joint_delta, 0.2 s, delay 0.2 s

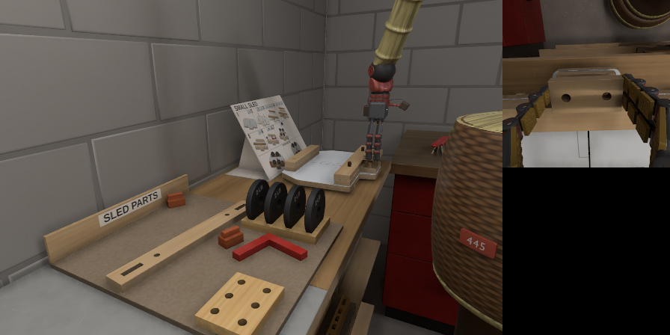R joints 101 32 37 81 0 30 -52, -78 -580 89, 0 0 -100, 75 66 0, 99. Torso joints 424. Base. Camera 707 321 390, -32 -90 -29, -94 34 -3

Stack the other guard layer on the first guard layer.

R497509500493500499508491 B500500500
